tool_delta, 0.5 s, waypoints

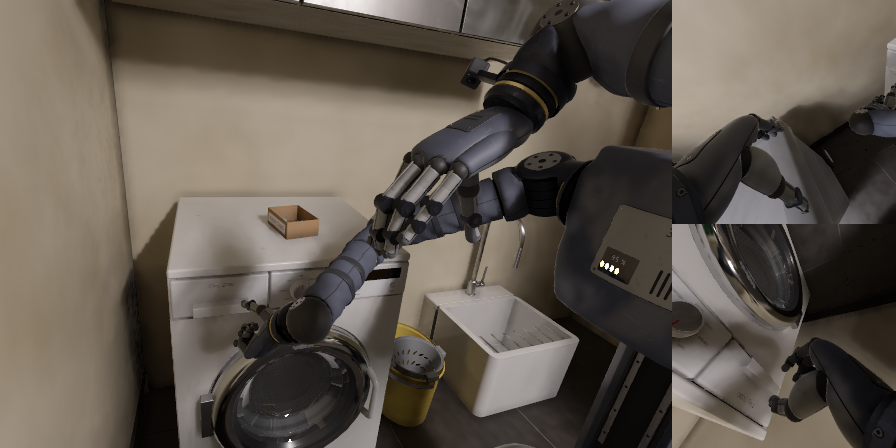R -143 444 624, -73 0 68, 0 100 -1, 25, tips 15 20 124, 15 75 125, 6 44 74, -10 40 66, -21 39 60. L 110 128 349, 0 100 0, 94 0 34, 96, tips 15 12 123, 21 -106 124, 4 -106 125, -13 -107 122, -28 -104 102. Camera 1230, 3 34 94, 100 -9 0

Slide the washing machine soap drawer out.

R502528567500500500499t500500500i500498500r500500499l500500500 L500500500
